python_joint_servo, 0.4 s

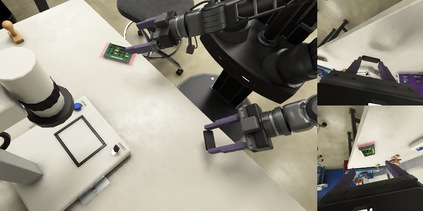R joints 85 -75 89 133 6 24 66, 475 -272 105, 46 -70 -55, 83 55 0, 106. L joints -35 7 -39 130 55 19 -97, 528 130 68, 54 -45 -71, 64 77 0, 59. Torso joints 496. Camera 792 118 602, -36 -27 -89, -73 67 9
right.servo_j([1.479, -1.310, 1.551, 2.327, 0.108, 0.427, 1.153])
right.gripper.move(0.106)
left.servo_j([-0.606, 0.113, -0.680, 2.267, 0.957, 0.340, -1.695])
left.gripper.move(0.059)
torso.move(0.496)

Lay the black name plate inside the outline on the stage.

right.servo_j([1.442, -1.280, 1.521, 2.314, 0.038, 0.476, 1.189])
right.gripper.move(0.110)
left.servo_j([-0.609, 0.110, -0.683, 2.266, 0.946, 0.342, -1.683])
left.gripper.move(0.052)
